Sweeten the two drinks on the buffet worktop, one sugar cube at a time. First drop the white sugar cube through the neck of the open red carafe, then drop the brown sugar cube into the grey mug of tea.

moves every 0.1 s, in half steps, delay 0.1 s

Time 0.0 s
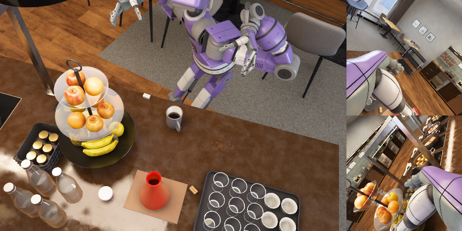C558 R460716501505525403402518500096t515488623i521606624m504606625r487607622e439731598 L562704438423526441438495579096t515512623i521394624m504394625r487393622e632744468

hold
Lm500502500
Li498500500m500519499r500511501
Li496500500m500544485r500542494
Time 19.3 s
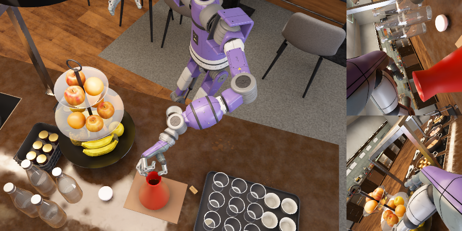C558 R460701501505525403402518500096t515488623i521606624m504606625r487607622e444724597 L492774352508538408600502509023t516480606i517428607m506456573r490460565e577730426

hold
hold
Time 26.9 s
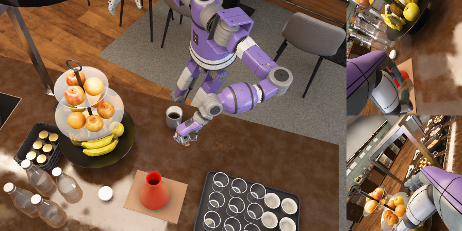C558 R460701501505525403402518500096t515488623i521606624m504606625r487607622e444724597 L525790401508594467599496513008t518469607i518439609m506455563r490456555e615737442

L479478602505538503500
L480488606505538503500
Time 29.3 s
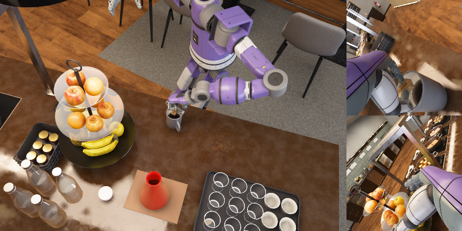C558 R460701501505525403402518500096t515488623i521606624m504606625r487607622e444724597 L514806446484595474588501452007t518469607i519439609m506455563r490456555e611736439

L500498500t500498499i501504498
L500496500t500501500i500501500
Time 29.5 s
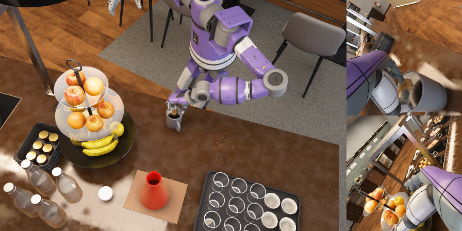C558 R460701501505525403402518500096t515488623i521606624m504606625r487607622e444724597 L514806446484595474588501452007t518469607i519439609m506455563r490456555e611736439

L500494500i500499500
L500492500t500502500i500498500
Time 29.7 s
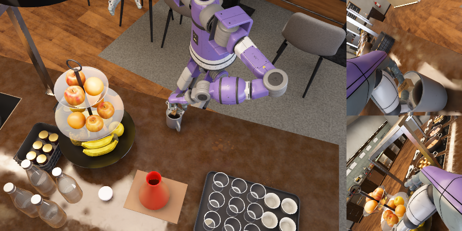C558 R460701501505525403402518500096t515488623i521606624m504606625r487607622e444724597 L514805446484595474588501452008t518470607i519439609m506455563r490456555e611736439

L504480499t500502500i500498500
L509462497t500503500i500497499
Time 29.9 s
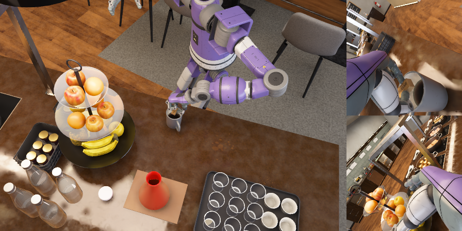C558 R460701501505525403402518500096t515488623i521606624m504606625r487607622e444724597 L514805446484595474588501452010t518471607i519437609m506455563r490456555e612736439

L518442492t499508501i498491499m500501504r500502504e532510525
L528428489t498511501i498487499m500501507r500501505
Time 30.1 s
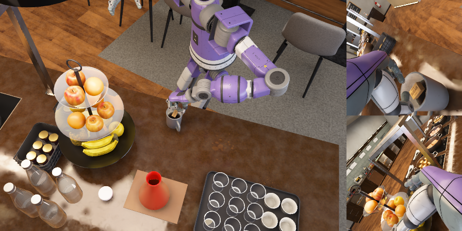C558 R460701501505525403402518500096t515488623i521606624m504606625r487607622e444724597 L514801446484595474588501452012t518472607i519436609m506455563r490456555e613736440

L539424485t498510501i498489499m500502507r500501505
L550424479t499505499m500500506r500501505
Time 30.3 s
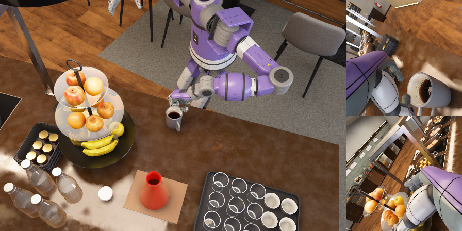C558 R460701501505525403402518500096t515488623i521606624m504606625r487607622e444724597 L517794445484595474588502452022t517479608i517429608m506456567r490458559e618738444

L558432477m500500504r500501505
L559444476m500499503r500502504
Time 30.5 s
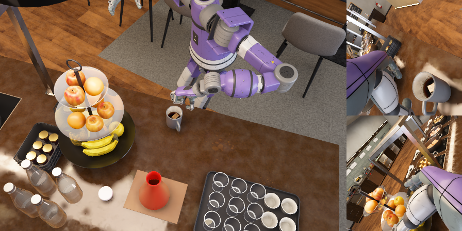C558 R460701501505525403402518500096t515488623i521606624m504606625r487607622e444724597 L522786443484595474588502452029t516484608i516423608m506457571r490458561e623738448

L552464479
L538480481
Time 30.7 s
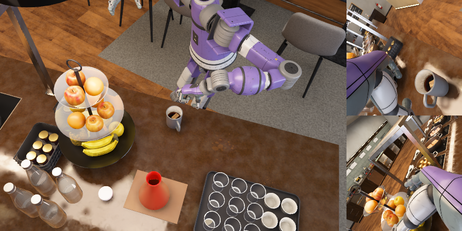C558 R460701501505525403402518500096t515488623i521606624m504606625r487607622e444724597 L528780440484595474588502452029t516484607i516423607m506457573r490459565e628739453

L522492489r500500501e511510515
L509498495
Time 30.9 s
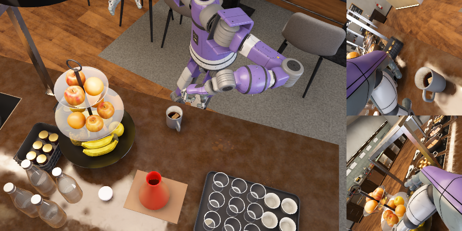C558 R460701501505525403402518500096t515488623i521606624m504606625r487607622e444724597 L532778438484595474588502452030t516484607i516423607m506456574r490460565e630740457

hold
hold
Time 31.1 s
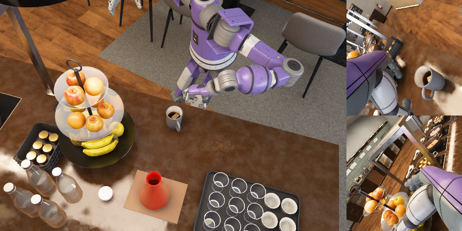C558 R460701501505525403402518500096t515488623i521606624m504606625r487607622e444724597 L533777438484595474588502452030t516484607i516423607m506456574r490460566e630741457

hold
hold
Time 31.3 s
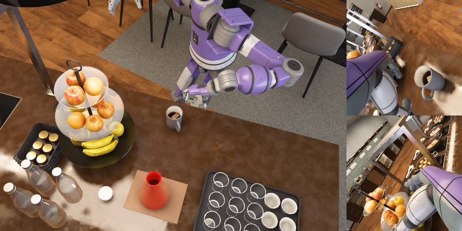C558 R460701501505525403402518500096t515488623i521606624m504606625r487607622e444724597 L534777438484595474588501452030t516484607i516423607m506456574r490460566e630741457

hold
hold
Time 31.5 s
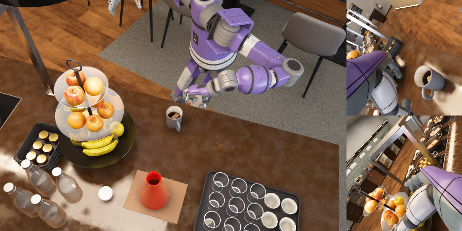C558 R460701501505525403402518500096t515488623i521606624m504606625r487607622e444724597 L534777438484595474588501452030t516484607i516423607m506456574r490460566e630741457

hold
hold
